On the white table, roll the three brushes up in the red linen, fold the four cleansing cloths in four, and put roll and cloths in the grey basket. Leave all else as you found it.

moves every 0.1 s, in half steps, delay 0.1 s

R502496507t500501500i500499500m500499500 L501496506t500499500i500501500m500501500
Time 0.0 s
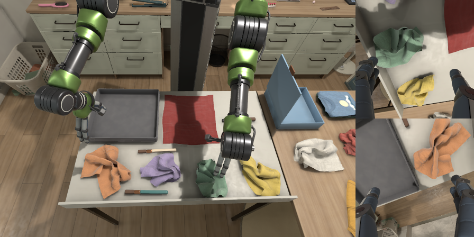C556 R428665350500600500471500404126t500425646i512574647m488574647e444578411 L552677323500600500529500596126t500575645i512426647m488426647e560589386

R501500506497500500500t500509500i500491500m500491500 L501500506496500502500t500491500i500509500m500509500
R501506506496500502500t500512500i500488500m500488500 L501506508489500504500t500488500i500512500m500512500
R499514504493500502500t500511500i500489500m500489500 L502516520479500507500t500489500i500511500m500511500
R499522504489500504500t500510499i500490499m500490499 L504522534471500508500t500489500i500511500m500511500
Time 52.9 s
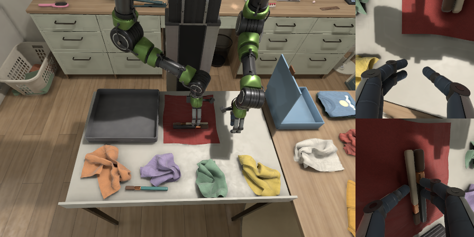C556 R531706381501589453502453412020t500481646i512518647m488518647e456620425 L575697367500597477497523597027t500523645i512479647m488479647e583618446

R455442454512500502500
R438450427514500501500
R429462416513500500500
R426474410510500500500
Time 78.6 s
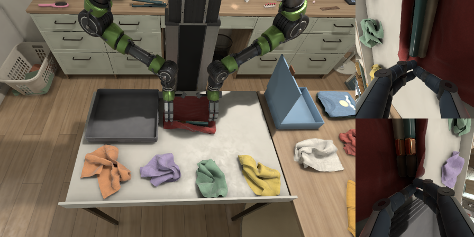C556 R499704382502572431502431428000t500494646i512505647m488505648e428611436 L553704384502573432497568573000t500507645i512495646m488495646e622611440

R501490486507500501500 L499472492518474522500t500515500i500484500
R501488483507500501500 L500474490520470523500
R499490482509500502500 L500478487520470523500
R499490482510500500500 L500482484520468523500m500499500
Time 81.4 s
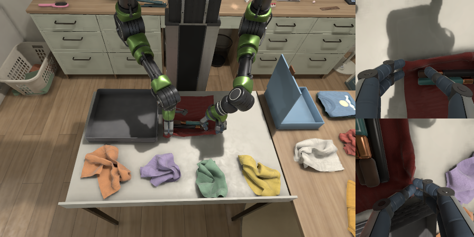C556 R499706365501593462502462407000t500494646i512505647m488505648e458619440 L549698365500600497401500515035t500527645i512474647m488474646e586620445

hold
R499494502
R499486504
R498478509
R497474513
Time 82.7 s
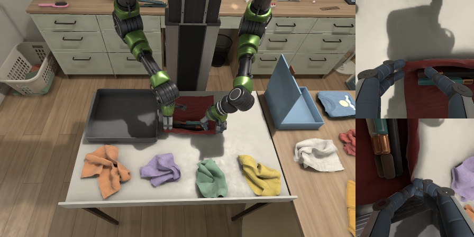C556 R498705371501595468502468405000t500494646i512505647m488505648e457619442 L549698365500600497401500515035t500527645i512474647m488474646e586620445

R499518514512500502500
R500512510
R499508507504500501500
R499504504503500500500
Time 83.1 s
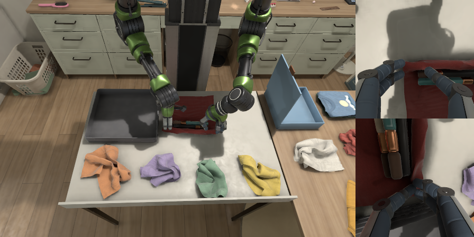C556 R498708373500596474503474404000t500494646i512505647m488505648e458619441 L549698365500600497401500515035t500527645i512474647m488474646e586620445

hold
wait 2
Rt500507496i500494497m500493497
Rt500496499i500505499m500504499
Rt500484500i500516500m500515500
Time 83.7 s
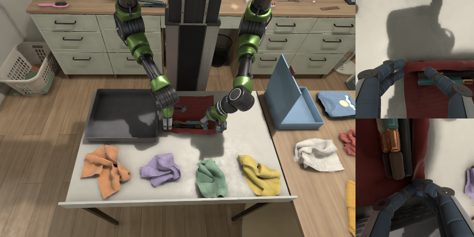C556 R498708374501597475502475403000t500494646i512505647m488505648e458619441 L549698365500600497401500515035t500527645i512474647m488474646e586620445

Rt500480500i500520500m500516499
Rt500483500i500517500m500518500
hold
hold
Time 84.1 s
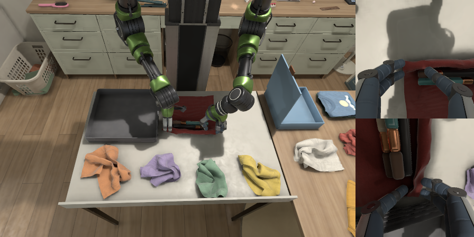C556 R498708374501597475502475403027t500476646i512522647m488519647e458619441 L549698365500600497401500515035t500527645i512474647m488474646e586620445

hold
hold
hold
R500494500
R500486500498504499500
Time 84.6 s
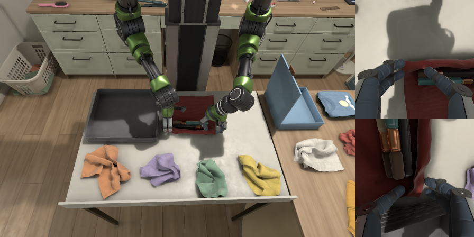C556 R498708374501597475502475403036t500473645i512526647m488526647e458619441 L549698365500600497401500515035t500527645i512474647m488474646e586620445

R501472498500508497500
R501460498500512497500
R502456497501520496500
R504462495502530491500
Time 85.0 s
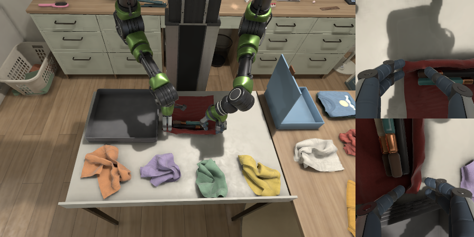C556 R498704373501597474498474403036t500473645i512526647m488526647e458619442 L549698365500600497401500515035t500527645i512474647m488474646e586620445

R503470492503540490500
R503478492504544488500
R503484492506546489500
R505488494506546489500
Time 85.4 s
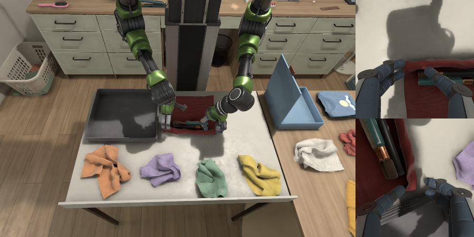C556 R498699372501597476476477406036t500473645i512526647m488526647e458618444 L549698365500600497401500515035t500527645i512474647m488474646e586620445

R506490492506546489500
R506492492506546489500
R506494492506546489500
R506494492507546491500
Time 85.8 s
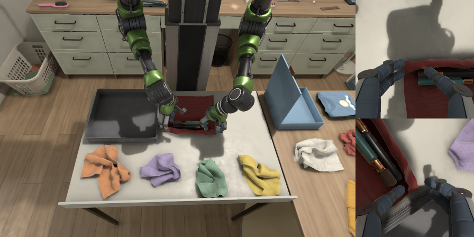C556 R499697371500598479451482415036t500473645i512526647m488526647e460618445 L549698365500600497401500515035t500527645i512474647m488474646e586620445

R506496492507546491500
R507498491506546492500
R507500491506546492500
R507500491505546494500
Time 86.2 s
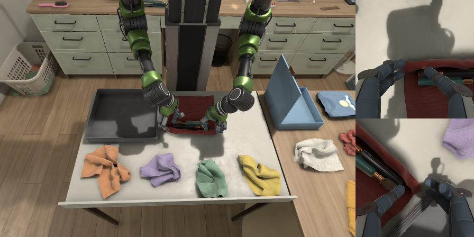C556 R500697369500599483430488430036t500473645i512526647m488526647e462618446 L549698365500600497401500515035t500527645i512474647m488474646e586620445

R509500492506546492500
R509500492508548493500
R510500490508548493500
R510500490507548495500
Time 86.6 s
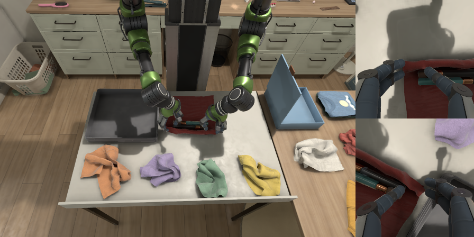C556 R502697368500599487413494450036t500473645i512526647m488526647e462618446 L549698365500600497401500515035t500527645i512474647m488474646e586620445

R510502490508546496500
R510502490508546496500
R510504490508544496500
R509504492508542496500
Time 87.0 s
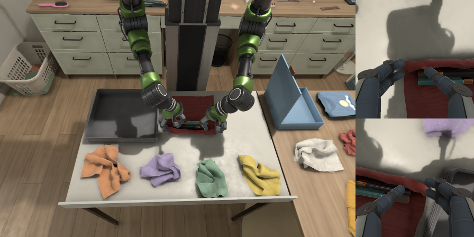C556 R504697366499600493403498478036t500473645i512526647m488526647e462618446 L549698365500600497401500515035t500527645i512474647m488474646e586620445

R509504495505536497500
R507504495505528497500
R505502497504518498500
hold
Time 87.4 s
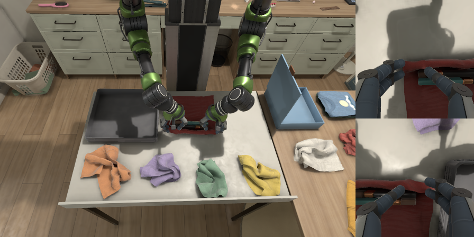C556 R505698365500600496400500494036t500473645i512526647m488526647e462618445 L549698365500600497401500515035t500527645i512474647m488474646e586620445

R500500500500504500500
hold
hold
hold
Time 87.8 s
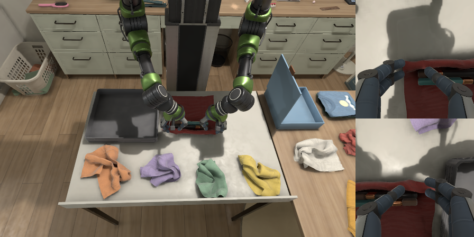C556 R505698365500600497400500497036t500473645i512526647m488526647e462618445 L549698365500600497401500515035t500527645i512474647m488474646e586620445

R502502504500502500500 L498500503500496500500
R503506505502506501500 L495504503500492500500
R505514509503512500500 L492508507503486500500
R506518512504514501500 L491514508503482500500
R504524514504516501500 L488520508504480501500
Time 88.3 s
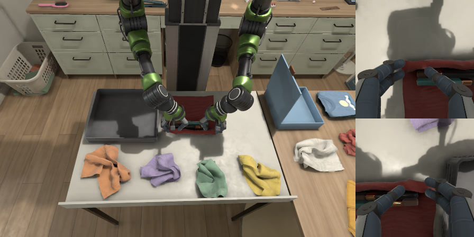C556 R505700366500600497400500501036t500473645i512526647m488526647e461618445 L549699365500600498400500510035t500527645i512474647m488474646e587619445

R506526512503514500500 L488526508503480500500
R505530509503510500500 L491530508503482500500
R503530505501506498500 L493534505
R500530503 L498534503
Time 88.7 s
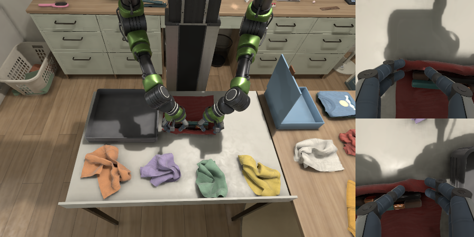C556 R506704368500600500400500508036t500473645i512526647m488526647e461618445 L547703367501600500400501499035t500527645i512474647m488474646e588619445

R499526502500502500500 L499532502
R500522500 L502526501500498500500
R500516500 L502520501
hold
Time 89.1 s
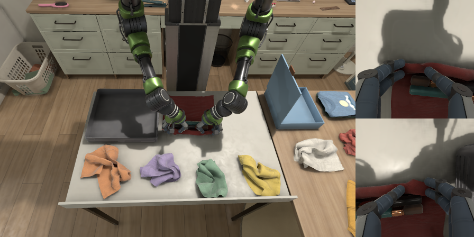C556 R506708368500600500400500509036t500473645i512526647m488526647e461619444 L547708367501600500400501497035t500527645i512474647m488474646e587620444

R500504503 L499504502
hold
L499500502
hold
hold
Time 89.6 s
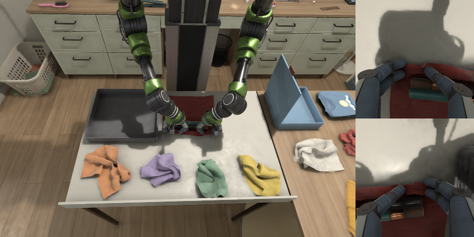C556 R506709368500600500400500509036t500473645i512526647m488526647e461619443 L547709367501600500400501497035t500527645i512474647m488474646e587620443

R499502502 L502502501499500502500
R499504502 L502504501
R499506502 L502506501
hold
R500504500
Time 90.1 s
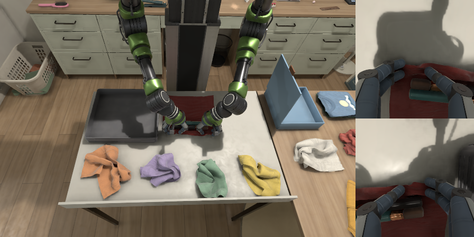C556 R506710368500600500400500509036t500473645i512526647m488526646e461619443 L547710367500600500400500497035t500527645i512474647m488474646e587620443

R500502500 Lt500501500
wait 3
R500502497 L500502500
R499502494t500500501 L501502496m500499501
R500500490500498497500 L500502490
R501500486500496497500 L501500486
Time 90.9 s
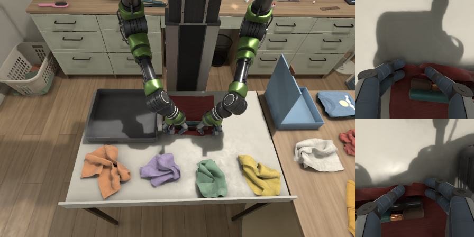C556 R506710367500600500400500509036t500473646i512526647m488526646e462619443 L547710367500600500400500497036t500527645i512474647m488474646e587620443

R501502483 L501500483
R502502478500496500500 L501502480
R502500478500496500500 L501502480
R499500479499494502500 L501502480502500501500
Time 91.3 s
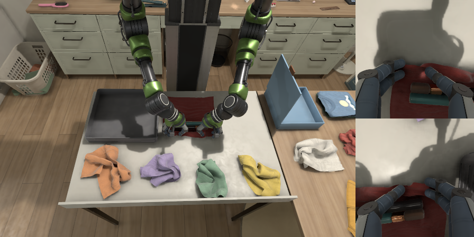C556 R507710364501600500400501507036t500473646i512526647m488526646e463620440 L547710363500600500400500497036t500527645i512474647m488474647e586621441

R499502479t500500499m500501501 L501502483
R499502479500494500500 L499502482
R501502480 L501500480
R501500480500494500500m500502501 L501502480
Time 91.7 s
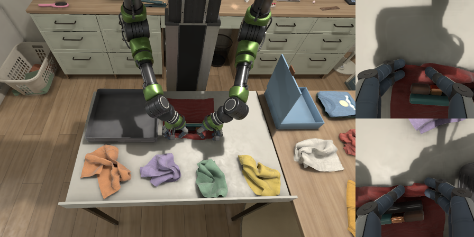C556 R506710361500600500400500504035t500473645i512526647m488525646e465621437 L547710361500600501400500497036t500527645i512474647m488474647e585621438

R502502481 L501502483
R501502483498496499500 L500502484m500498501
R500502487498496499500 L500502487
R500502490 L500500490
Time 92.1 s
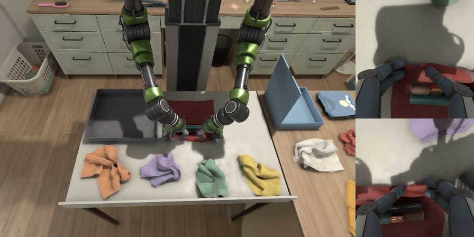C556 R507710358500600500400500502036t500473645i512526647m488526647e466621435 L547710358500600501400500497036t500527645i512474647m488474647e584622436

L501500493
hold
R500502497 Lm500498500
Rm500502500
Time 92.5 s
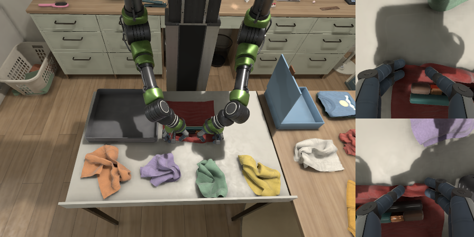C556 R507710357500600500400500501036t500473645i512526647m488526647e466621434 L547710357500600501400500497036t500527645i512474647m488474647e584622435

hold
Lm500499500
R500502500500500500500m500503501 L500502500
R500502500500500503500 L500504500500502497500
R500504500499500504500 L500506500499502494500
R500504500499500504500
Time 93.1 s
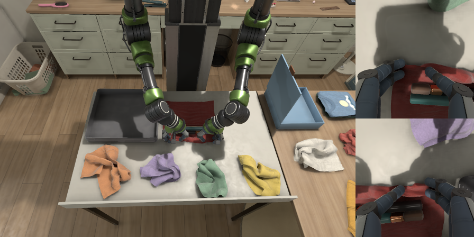C556 R507710357499600500400499501036t500473645i512526647m488526646e466621434 L547710357501600500400501497036t500527645i512474647m488474646e584622434

hold
Lt500500501
R499504502t500500501 L502504501
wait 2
Rm500502501 Lm500500501
Rt500499500 Lm500501500
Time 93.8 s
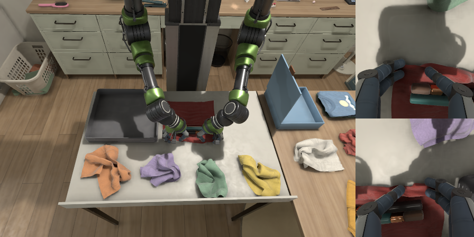C556 R507710357499600500400499501036t500473645i512526647m488526647e466621434 L547710357501600500400501498036t500527646i512474647m488474647e584622434

hold
Rt500502500i500498500m500499501 Lt500498500i500502500m500502500
R502506501t500505500i500495500m500495500 L499506502t500495500i500505500m500505500
Rm500495500 Lm500505500
R504504501t500505500i500495500m500494500 L497504500t500495500i500505500m500505500
Rt500505500i500495500m500494500 L497504500t500495500i500505500m500505500
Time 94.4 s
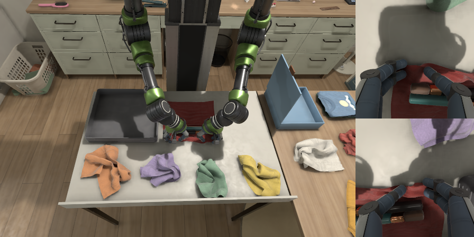C556 R507710357499600500400499501028t500476646i512522647m488522647e466621433 L547710357501600500400501498028t500524646i512479647m488479647e584622434

R506504502t500505500i500495500m500495500 L496506502t500500499i500505500m500505500
R506506502t500505500i500495500m500495500 L496506502t500501500i500505500m500505500
R506506502t500505500i500495500m500495500 L496504502i500505500m500505500
R505504504t500505500i500495500m500495500 L494504501i500505500m500505500
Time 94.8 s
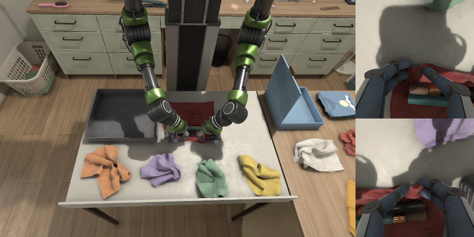C556 R508710357499600500400499501019t500480645i512517647m488517647e466621433 L546710357502600500400502498022t500523645i512484647m488483646e584622434

R503504502t500505500i500495500m500495500 L493504502i500505500m500505500
R505504504t500505500i500495500m500495500 L492506501i500505500m500505500
R506506502t500505500i500495500m500495500 L493506502i500505500m500505500
Rt500505500i500495500m500495500 L493504502i500505500m500505500
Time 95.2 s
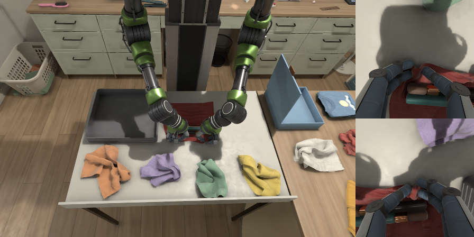C556 R509710357498600500400498501007t500487645i512510647m488511646e466621433 L545710357502600500400502498015t500522645i512490647m488490646e584622434

R503504502t500505500i500494500m500495500 Li500506500m500504500
R503504502t500504500i500494500m500495500 L496504502i500506500m500504501
Rt500504500i500494499m500496500 Li500506500m500504501
R500506503t500504500i500494499m500495500 L499506502i500505500m500505501
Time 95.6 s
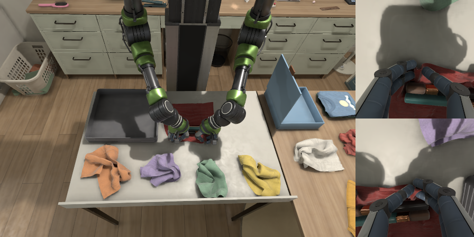C556 R510710357498600500400498501000t500492645i512504647m488506646e466621433 L544710357502600500400502498009t500522645i512496647m488495647e584622434

Rt500504500i500496500m500495500 L499506502m500505500
Rt500505500m500498500 Lt500496499i500504498m500503498
R499506502t500503499i500498499m500498499 Lt500489497i500508495m500507496
R499506502t500510495i500492496m500492496 L499504502t500483494i500512493m500510494
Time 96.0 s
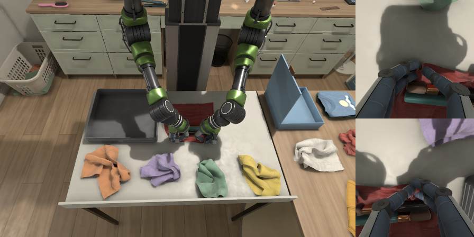C556 R510710357498600500400498501000t500493646i512502648m488506647e466621433 L544710357502600500400502498004t500521644i512500646m488499646e584622433

Rt500516491i500487493m500487494
Rt500518490i500485492m500485493 Li500509496m500508496
R498504503i500487493
hold
Lm500508496
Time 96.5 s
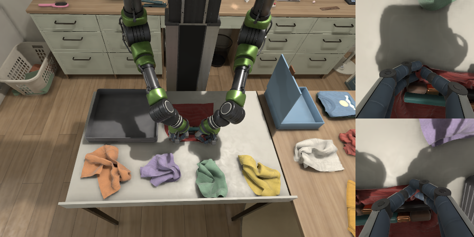C556 R510710357498600500400498501000t500494645i512499646m488505646e466622432 L544710357502600500400502498000t500516643i512504644m488502644e584622433

hold
R499502502 L502500501
R499498504500498500500 L502496501
R499494504498496499500 L502490504497498500500
R498486506496494499500 L501482506496498502500
R499480507494494498500 L500476510493498502500
R500476510491494498500 L498474512490500503500
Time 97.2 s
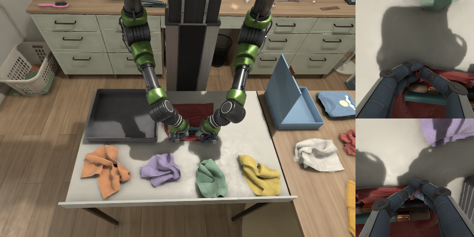C556 R510709357499600499400499499000t500494645i512499646m488505646e465621434 L544708357501600499400501497000t500516643i512504644m488502644e585621436

R501474511490496497500 L499474514489500501500
R499474514488498498500 L499474514489500501500
R499476514487500500500 L500476516487500500500
R499478517487500500500 L500476516487500500500
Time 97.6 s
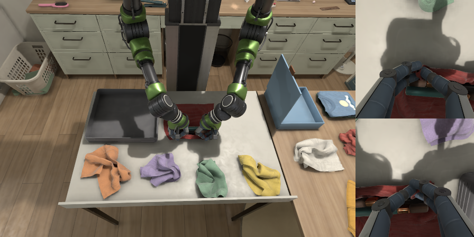C556 R510705359500600493400500497000t500494645i512499646m488505646e463620439 L544704359500600493400500497000t500516643i512504644m488502644e587620441

R501478518484500500500 L501478518486500499500
R500480523486500499500 L499480520486500499500
R500480523484500500500 L500482523486500499500
R499482524486500499500 L499482524486500499500
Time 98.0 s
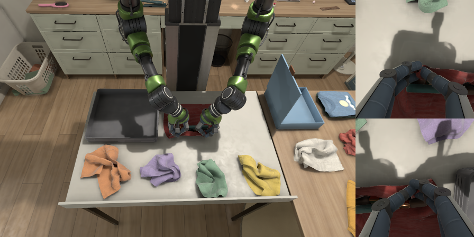C556 R510701362500599485400500497000t500494645i512499646m488505646e459618445 L544701361501599485400501497000t500516643i512504644m488502644e591619448

R499484524486500499500 L499484524487500500500
R499488524487500500500 L499486524487500500500
R498490522490500500500 L501490521489500501500
R499492517492500501500 L501492518490500500500
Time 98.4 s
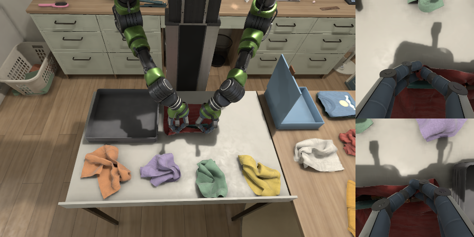C556 R509699365500597478400500497000t500494645i512499646m488505646e454616450 L544698365501598478400501497000t500516643i512504644m488502644e595616453

R500494513493500499500
L499496507
hold
hold
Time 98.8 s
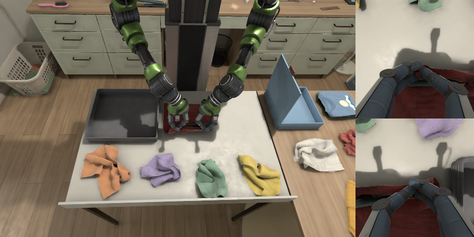C556 R509698367500597474400499497000t500494645i512499646m488505647e452615452 L544697367501597475400501497000t500516643i512504644m488502644e597615455

hold
R499500504497500500500 L501502506496500499500
R499500507493500499500 L498502512492500501500
R500502516490500500500 L498502519487502500500
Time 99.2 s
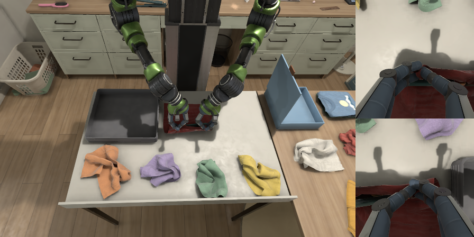C556 R509698367500596473400500497000t500494645i512499646m488505647e452615452 L544697367502597474400501497000t500516643i512504644m488502644e597615455

R499502520486500499500 L499502524484502500500
R500502523486500499500 L499504524484502500500
R499502524486500499500 L499506527484500500500
R500504523486500499500 L500506526484500500500
